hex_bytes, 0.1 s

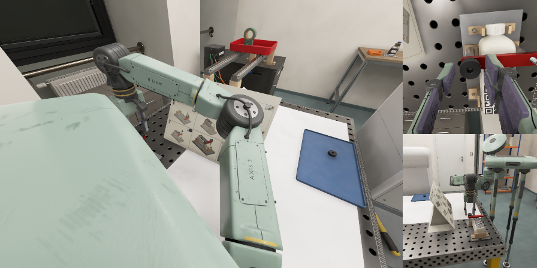R -233 360 427, 0 100 0, -60 0 -80, 42. Base. Head 52 41. Camera 493, 0 66 75, 100 0 0

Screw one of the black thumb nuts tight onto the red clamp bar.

81380481C800800800A6D800800800800800
